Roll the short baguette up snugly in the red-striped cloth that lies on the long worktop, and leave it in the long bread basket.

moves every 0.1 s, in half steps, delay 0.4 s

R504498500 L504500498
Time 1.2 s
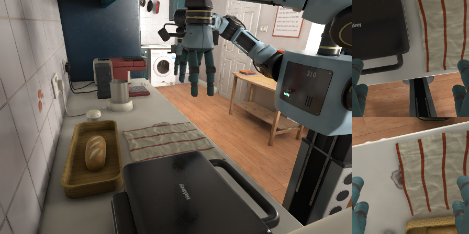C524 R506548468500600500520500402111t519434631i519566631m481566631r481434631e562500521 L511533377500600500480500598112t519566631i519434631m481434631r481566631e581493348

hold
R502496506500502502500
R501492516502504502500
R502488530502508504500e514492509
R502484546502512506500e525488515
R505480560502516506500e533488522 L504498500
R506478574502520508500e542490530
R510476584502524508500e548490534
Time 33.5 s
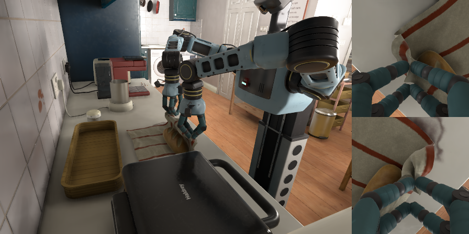C524 R493587455508600503568492573000t518499630i519514630m481504628r481494628e503518528 L510587408508600503401508508000t518507628i519491627m481495632r481504632e568509365

R471540490513558496500 L473540489493444489500
R475540493511552495500 L475540489495450489500
R477538493510544497500 L479538489495456491500i500518490
R481536494508538497500 L481534492495462491500
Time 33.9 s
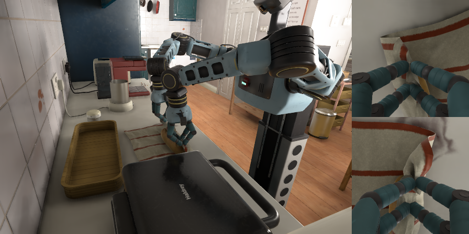C524 R486592452514599505588486545000t517499630i519514630m481504628r481494628e501521521 L504592406513599506405514474000t518507628i519491627m481495632r481504632e561513370

R486524496506524499500 L489524493t500487494
L494514497498488498500
R500504500 Lm500534477r500467477
hold
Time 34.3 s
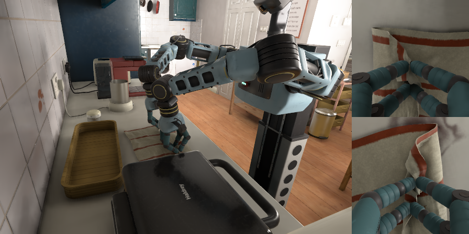C524 R482600450519598507597481516000t518499630i519514630m481504628r481494628e501525516 L499599404518598507417519447000t518507627i519491627m481495632r481504632e557518374

hold
hold
R500498500t501515491i500474487m500479487r500521488 L500498498t500489495i500517492m500531480r500470480
R496496499t501504496i500484494m500491495r500510495 L498496498t500497499i500508498m500515491r500485491
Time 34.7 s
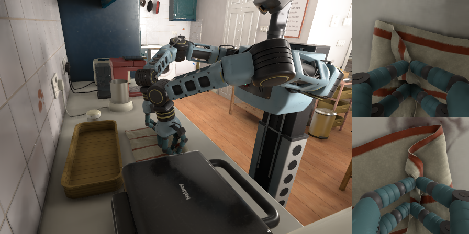C524 R481601450519598507597481513000t518499630i519514630m481504628r481494628e501526514 L499600404519598507419520444000t518506628i519491627m481495632r481504632e556519375

R494494497t501489500i500498500m500507501r500495501 L494494497t500507502i500497502m500496498r500505498
R490490497t501487501i500501501m500510502r500492502 L492490497t500510503i500493503m500489499r500511499
R489476495t500482502i500510502m500514503r500487503e502492484 L489478495t500514503i500487504m500486500r500517500
R485460494t500490502i500507502m500509502r500491502e504482482 L485460494t500507501i500492502m500490500r500511500
R483442494t500491501i500509501m500510501r500490501 L481442492t500507500i500492501m500491500r500509500
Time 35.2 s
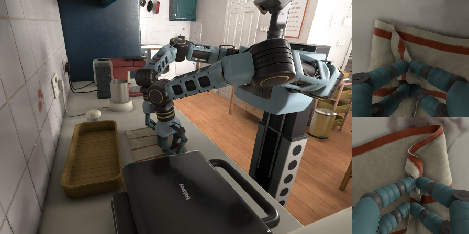C524 R480600450519598507597481513000t518497630i519512630m481505629r481494629e501526514 L498600404519598507419520445000t518507628i519491628m481494632r481505632e556519375

R479432491500502500500t500496500r500493500 L479432491500498500500i500495500m500494500r500505500
R475444491500506502500t500495500i500506500m500507500r500493500 L475444489500494502500t500505500i500494500m500494500r500505500
R471464492500512502500t500496500i500505500m500505500r500495500 L473464487500490502500t500505500i500494500m500494500r500506500
R465482493498524504500t500496500i500505500m500505500r500495500 L470482482499476504500m500495500
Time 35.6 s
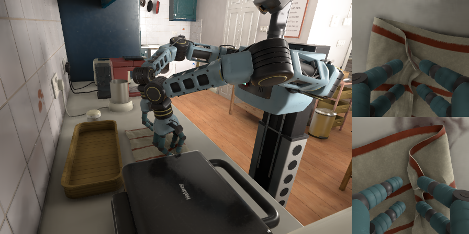C524 R478595449519598507597481513022t518480631i519519631m481518631r481482631e501524512 L495595403519598507419520445023t518520631i519481631m481482631r481519631e555518376

R460490495495538505500t500496500i500505500m500505500r500495500 L467490476499462506500t500505500i500495500m500495500r500505500
R456492496495554509500t500497500 L465494471497444510500t500503500
R456494498495566511500t500496500i500504500m500504500r500496500 L464494469496432514500t500503500i500496500m500496500r500504500
R456494500494576513500 L466494467494424513500
